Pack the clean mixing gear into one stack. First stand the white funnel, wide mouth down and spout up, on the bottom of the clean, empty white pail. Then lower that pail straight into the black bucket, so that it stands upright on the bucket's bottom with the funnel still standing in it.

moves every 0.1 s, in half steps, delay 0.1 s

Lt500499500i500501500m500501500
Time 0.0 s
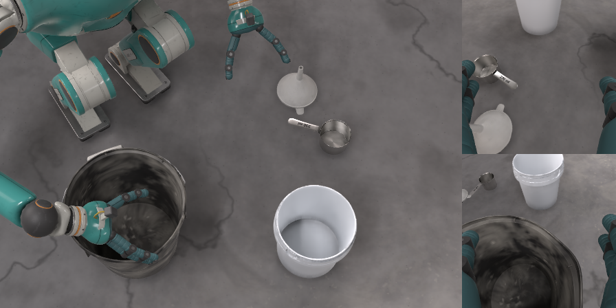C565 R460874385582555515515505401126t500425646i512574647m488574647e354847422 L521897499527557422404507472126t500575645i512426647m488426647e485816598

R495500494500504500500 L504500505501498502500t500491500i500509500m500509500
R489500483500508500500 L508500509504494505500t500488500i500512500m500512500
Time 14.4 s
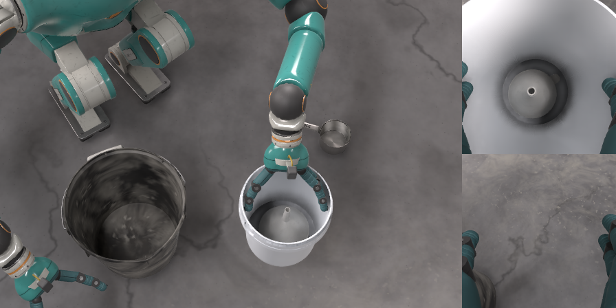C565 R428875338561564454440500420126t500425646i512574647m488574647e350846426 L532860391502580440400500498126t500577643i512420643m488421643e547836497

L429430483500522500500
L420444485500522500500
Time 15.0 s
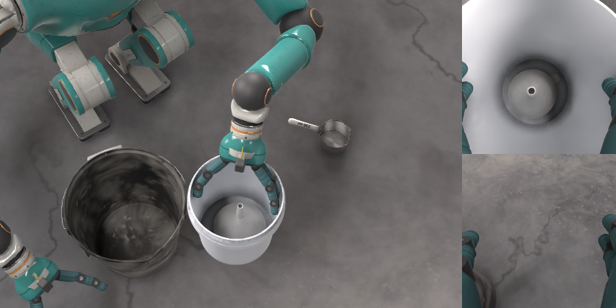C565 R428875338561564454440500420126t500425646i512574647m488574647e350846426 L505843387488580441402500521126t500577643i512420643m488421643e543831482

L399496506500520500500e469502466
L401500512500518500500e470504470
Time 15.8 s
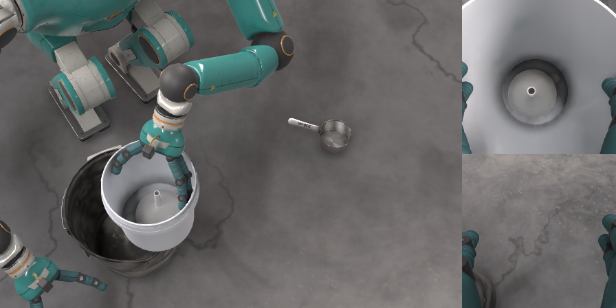C565 R428875338561564454440500420126t500425646i512574647m488574647e350846425 L462843396472580447412500547126t500577643i512420643m488421643e527834470

L420498538500516500500e464508485
L437500531500512500500e470506489
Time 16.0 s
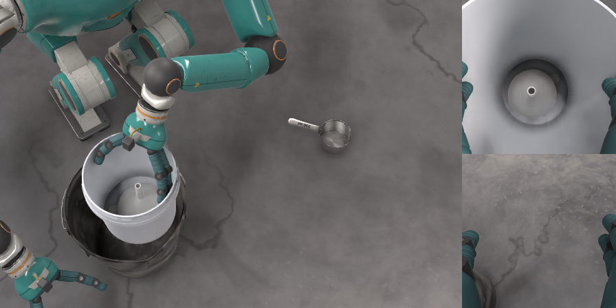C565 R428875338561564454440500420126t500425646i512574647m488574647e350846426 L453843400469580449415500553126t500577643i512420643m488421643e524835468

L458498522500508500500e481502492
L479498512
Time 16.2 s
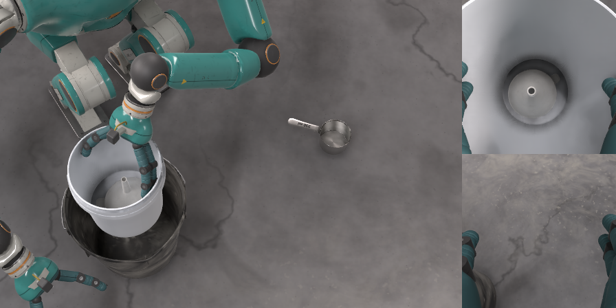C565 R428875338561564454440500420126t500425646i512574647m488574647e350846426 L447843403467580450417500556126t500577643i512420643m488421643e520835467

hold
hold
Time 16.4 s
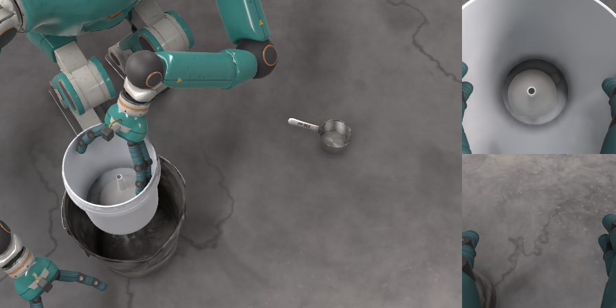C565 R428875338561564454440500420126t500425646i512574647m488574647e350846426 L445842404467580451418500557126t500577643i512420643m488421643e519836466

L503500500
L503502500
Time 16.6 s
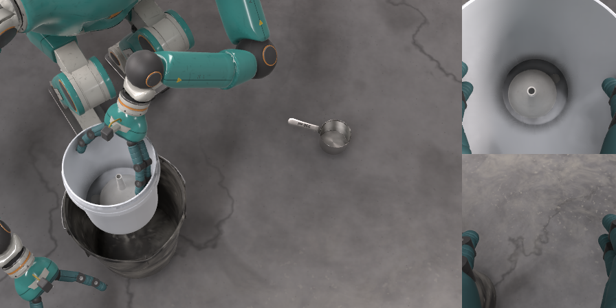C565 R428875338561564454440500420126t500425646i512574647m488574647e350846426 L445842404466580451418500557126t500577643i512420643m488421643e518836466

L503516503
L502536506
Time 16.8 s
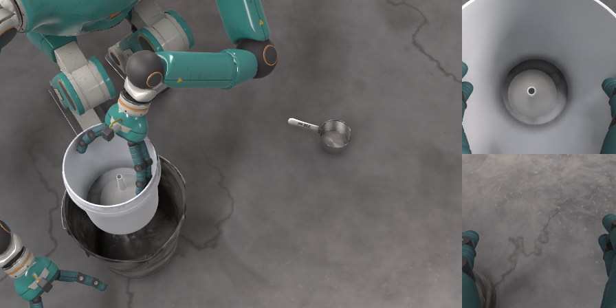C565 R428875338561564454440500420126t500425646i512574647m488574647e350846426 L445843404466580451418500557126t500577643i512420643m488421643e519836466

L504560507
L504580507e510532544
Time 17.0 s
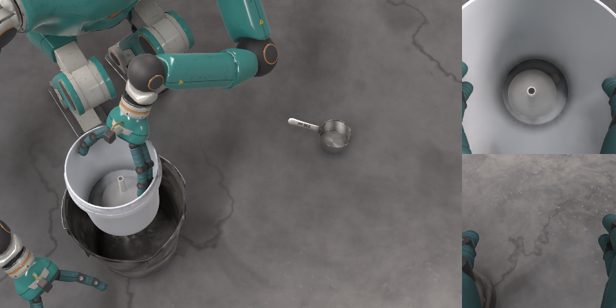C565 R428875338561564454440500420126t500425646i512574647m488574647e350846426 L446848405466580451418500557126t500577643i512420643m488421643e519838468

L504592505e510530546
L501594502e504530546
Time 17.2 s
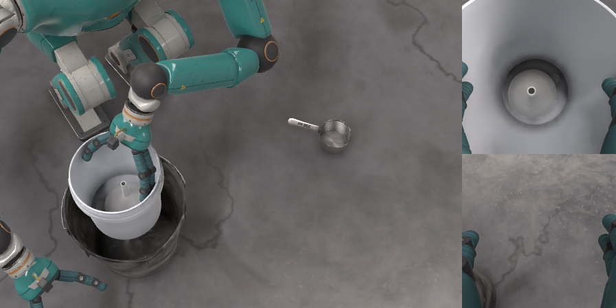C565 R428875338561564454440500420126t500425646i512574647m488574647e350846426 L446857405466580451418500557126t500577643i512420643m488421643e520841473

L501594502e499528543
L500594500e498524538
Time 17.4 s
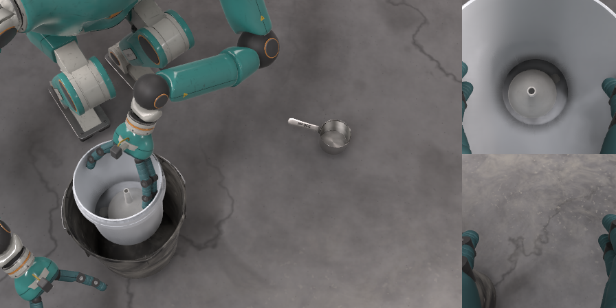C565 R428875338561564454440500420126t500425646i512574647m488574647e350846426 L446868405466580451418500557126t500577643i512420643m488421643e520844478

L500594500e495522535
L500594500e491520530
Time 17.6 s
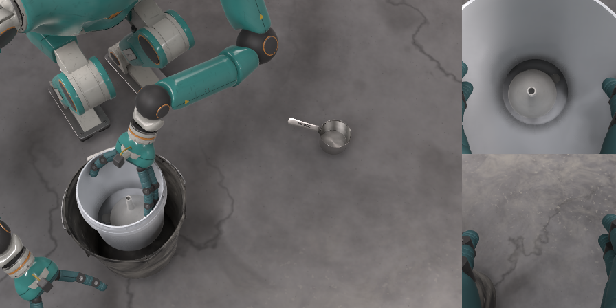C565 R428875338561564454440500420126t500425646i512574647m488574647e350846426 L446878405466580451418500557126t500577643i512420643m488421643e520847482

L501594502e489520527
L501594502e486518524
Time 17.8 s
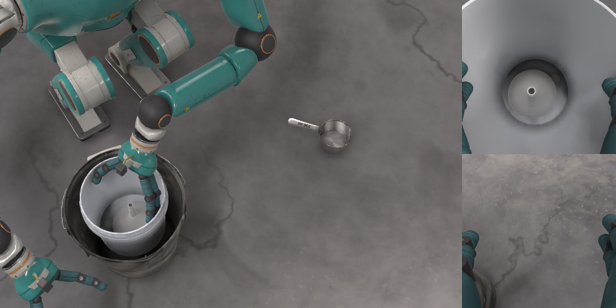C565 R428875338561564454440500420126t500425646i512574647m488574647e350846426 L446889405466580451418500557126t500577643i512420643m488421643e519849485

L498592501e483516520
L500586500e480512514
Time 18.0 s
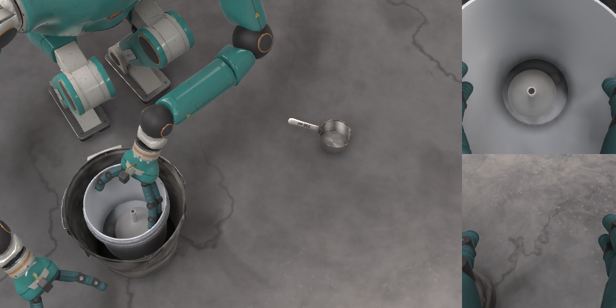C565 R428875338561564454440500420126t500425646i512574647m488574647e350846425 L446899405466580451418500557126t500577643i512420643m488421643e518851488

L500574500e482510510
L501554502e485508507
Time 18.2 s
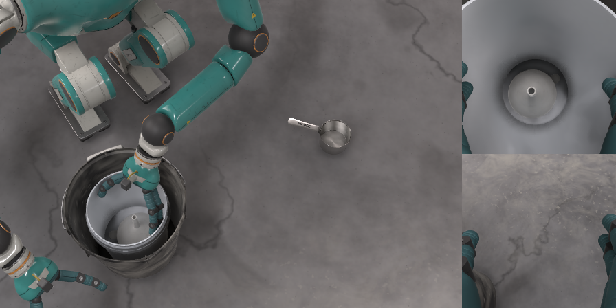C565 R428875338561564454440500420126t500425646i512574647m488574647e350846425 L446906405466580451418500557126t500577643i512420643m488421643e516853490

L500536503e490506503
L500522500e493502501
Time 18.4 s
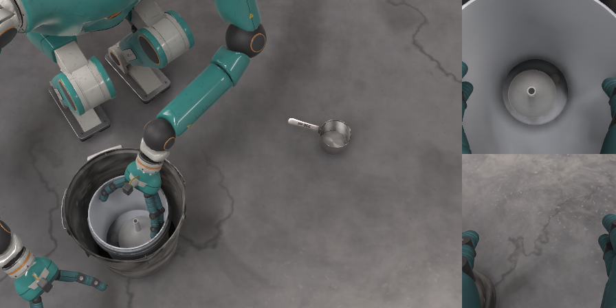C565 R428875338561565454440500420126t500425646i512574647m488574647e350846425 L446913406466580451418500557126t500577643i512420643m488421643e514853490

L499510498e496500498
hold
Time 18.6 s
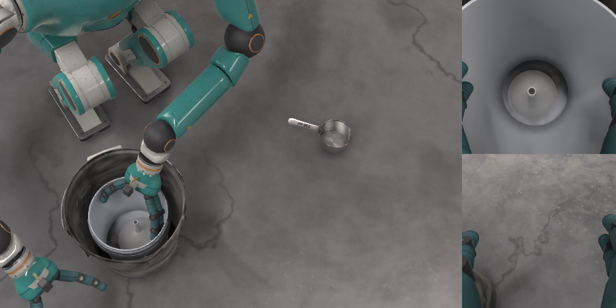C565 R428875338561564454440500420126t500425646i512574647m488574647e350846425 L446915405466580451418500557126t500577643i512420643m488421643e513854490

hold
hold
hold
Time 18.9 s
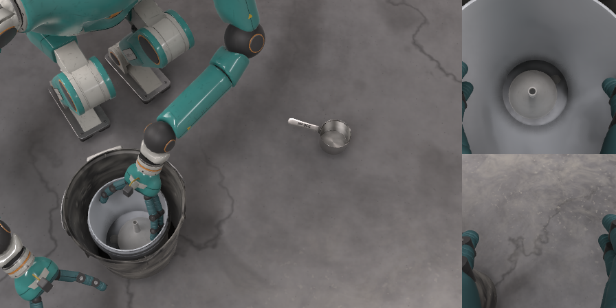C565 R428875338561564454440500420126t500425646i512574647m488574647e350846426 L446915405465580451418500557126t500577643i512420643m488421643e513853490

hold
L503506503t500497502i500512504m500513504
Lt500491503i500513504
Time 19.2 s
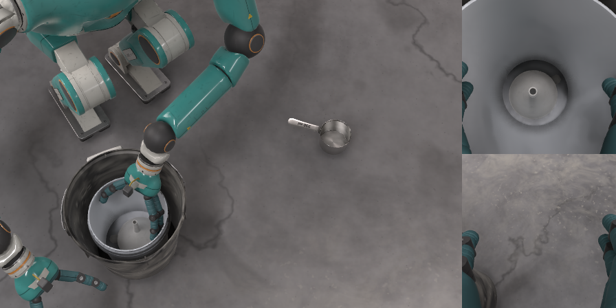C565 R428875338561564454440500420126t500425646i512574647m488574647e350846426 L446915405465580451418500557126t500577643i512420643m488421643e513853490

L503504503
Li500507502
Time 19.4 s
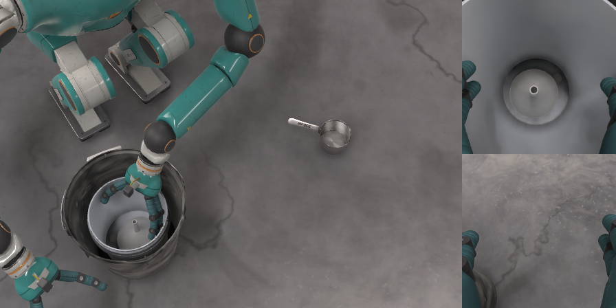C565 R428875338561564454440500420126t500425646i512574647m488574647e350846426 L446915405466580451418500557126t500573644i512430646m488431646e513854490

L500488500i500503500
L500476500t500498500i500502500
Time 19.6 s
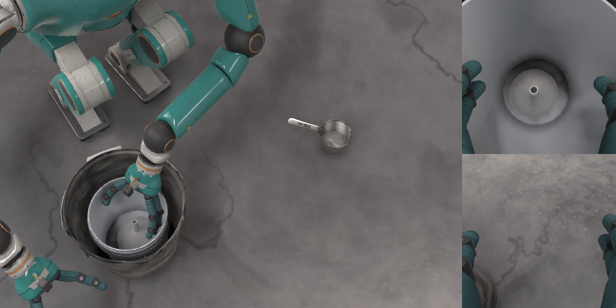C565 R428875338561564454440500420126t500425646i512574647m488574647e350846426 L446915406466580451418500557119t500569645i512432647m488433646e513854490

L500456500t500500501m500503501
L500440500t500493502i500507501m500508501
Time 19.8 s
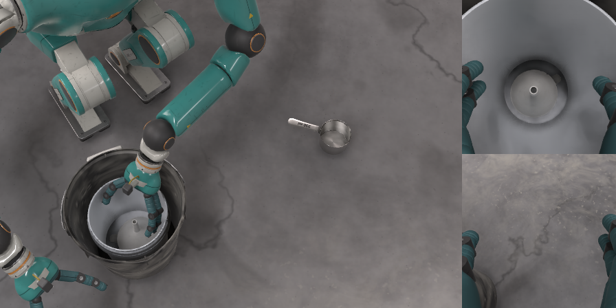C565 R428875338561564454440500420126t500425646i512574647m488574647e350846426 L446912406466580451418500557116t500567646i512434647m488434647e514853490

L500424500t500499500i500502500m500502500e520488489
L501414502t500493501i500505501m500504501e523484484
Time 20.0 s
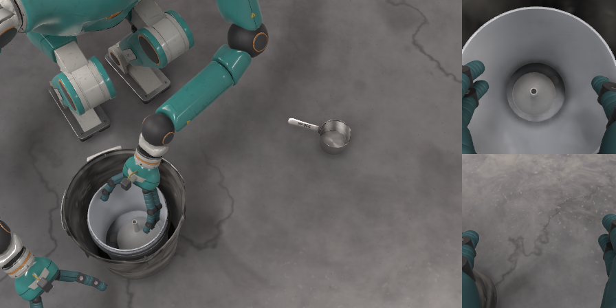C565 R428875338561564454440500420126t500425646i512574647m488574647e350846426 L446904406466580451418500557110t500565647i512437647m488438647e515853490

L504408505498500501500t500502498i500497499m500496499e523486487
L509408511497500503500e526488494
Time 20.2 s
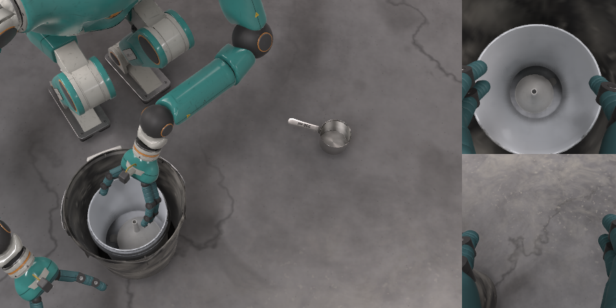C565 R428875338561564454440500420126t500425646i512574647m488574647e350846426 L446895406466580451418500557108t500563647i512438647m488438647e518851489

L518410522495500504500t500504499i500496499e534488506
L520418530494500505500e535490518
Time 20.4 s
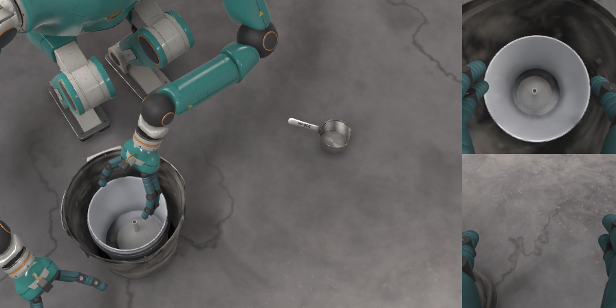C565 R428875338561564454440500420126t500425646i512574647m488574647e350846426 L447885407465579449418500557112t500565646i512436647m488436647e520850488

L522434533491500505500e536494528
L524448532491500505500e533496530
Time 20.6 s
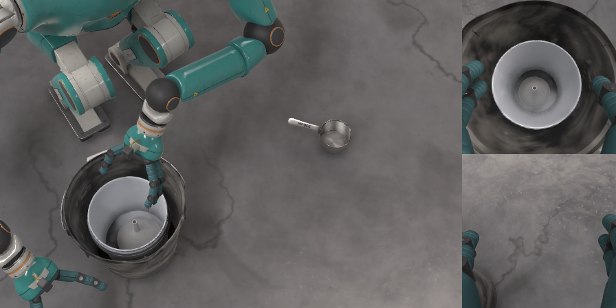C565 R428875338561564454440500420126t500425646i512574647m488574647e350846426 L450876411464577447418500557115t500567646i512435646m488435646e524849490

L519462526494500505500e526496525
L512476518495500504500e517498517
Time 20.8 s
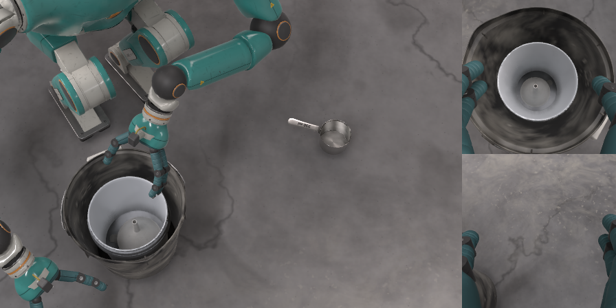C565 R428875338561564454440500420126t500425646i512574647m488574647e350846426 L452871414462574445418500557115t500567646i512435646m488435646e528848493

L505488509e509498508
Le503498503
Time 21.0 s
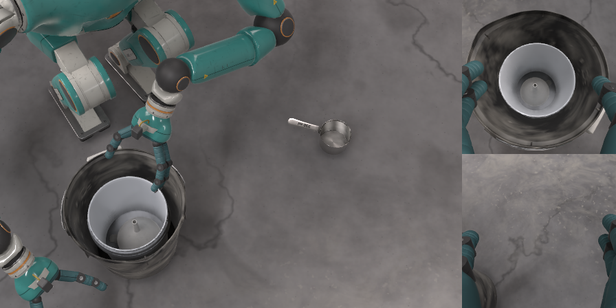C565 R428875338561564454440500420126t500425646i512574647m488574647e350846426 L453869416462573444417500556115t500567646i512435646m488435646e530848495

hold
hold
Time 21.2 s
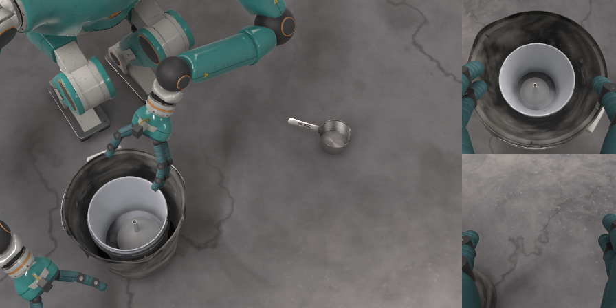C565 R428875338561564454440500420126t500425646i512574647m488574647e350846426 L453869416462573444417500556115t500567646i512435646m488435646e530848495

hold
hold
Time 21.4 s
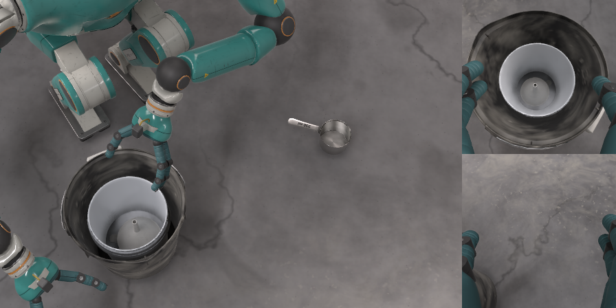C565 R428875338561564454440500420126t500425646i512574647m488574647e350846426 L453869416462573444417500556115t500567646i512435646m488435646e530848495

hold
hold
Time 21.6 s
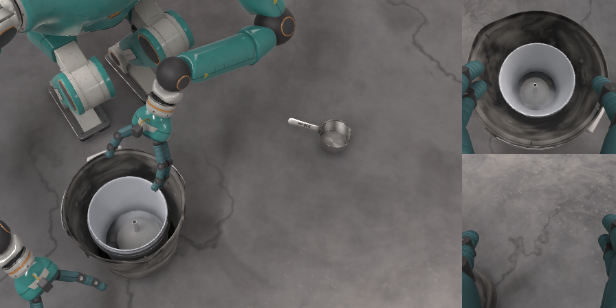C565 R428875338561564454440500420126t500425646i512574647m488574647e350846426 L453869416462573444417500556115t500567646i512435646m488435646e530848495

hold
hold
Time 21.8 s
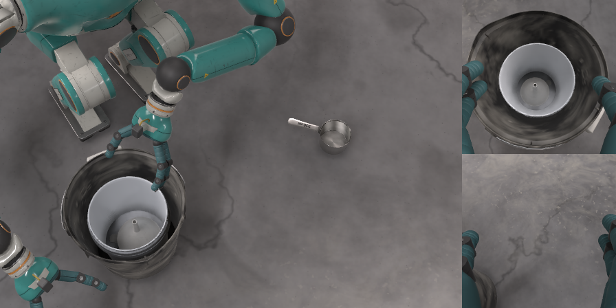C565 R428875338561564454440500420126t500425646i512574647m488574647e350846426 L453869416462573444417500557115t500567646i512435646m488435646e530848495

hold
hold
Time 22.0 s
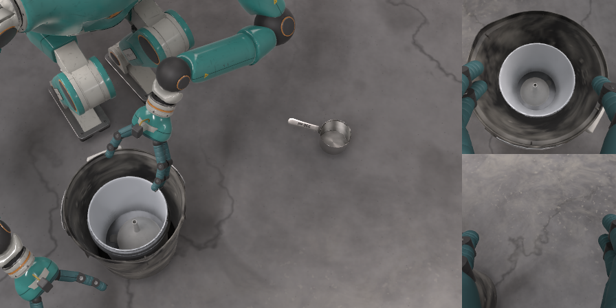C565 R428875338561564454440500420126t500425646i512574647m488574647e350846426 L453869416462573444417500557115t500567646i512435646m488435646e530848495

done
